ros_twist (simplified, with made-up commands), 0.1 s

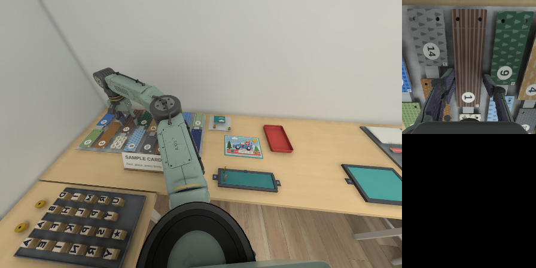R 812 354 828, 0 0 -100, -16 -99 0, 60. Base. Head -4 48. Camera 235 -5 1334, 67 -5 -74, -7 -100 0

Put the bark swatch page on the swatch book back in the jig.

twist: {linear: {x: 0.000, y: 0.000, z: 0.000}, angular: {x: 0.00, y: 0.00, z: 0.00}}
gripper: {position: 0.048}
cmd_vel: {linear: {x: 0.000, y: 0.000}, angular: {z: 0.00}}
head: {pan: 0.00, tilt: 0.00}
